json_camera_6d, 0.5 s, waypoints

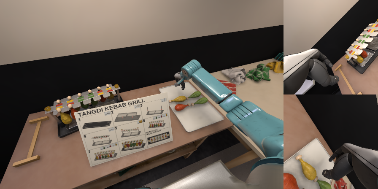R 257 -55 743, 34 64 69, -27 -64 72, 20, tips 16 23 124, 16 72 125, 6 43 74. L -502 54 361, 0 70 72, 34 68 -66, 20, tips 15 -22 124, 15 -71 126, 6 -43 74. Base. Head -20 46. Camera 629, 0 -70 -71
{"right": {"position": [0.257, -0.055, 0.743], "rotation": [-0.898, 0.437, 0.043, -0.274, -0.635, 0.722], "gripper": 0.020, "thumb": [0.016, 0.023, 0.124], "index": [0.016, 0.072, 0.125], "middle": [0.006, 0.043, 0.074]}, "left": {"position": [-0.502, 0.054, 0.361], "rotation": [0.942, -0.240, 0.235, 0.336, 0.676, -0.656], "gripper": 0.020, "thumb": [0.015, -0.022, 0.124], "index": [0.015, -0.071, 0.126], "middle": [0.006, -0.043, 0.074]}, "base": [0.000, 0.000, 0.000], "head": [-0.345, 0.796]}

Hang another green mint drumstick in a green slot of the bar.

{"right": {"position": [0.333, -0.012, 0.792], "rotation": [-0.881, 0.472, 0.018, -0.344, -0.669, 0.659], "gripper": 0.019, "thumb": [0.016, 0.023, 0.124], "index": [0.016, 0.071, 0.125], "middle": [0.006, 0.043, 0.074]}, "left": {"position": [-0.502, 0.054, 0.361], "rotation": [0.942, -0.239, 0.236, 0.336, 0.676, -0.656], "gripper": 0.021, "thumb": [0.015, -0.022, 0.124], "index": [0.015, -0.071, 0.126], "middle": [0.006, -0.043, 0.074]}, "base": [0.000, 0.000, 0.000], "head": [-0.343, 0.796]}
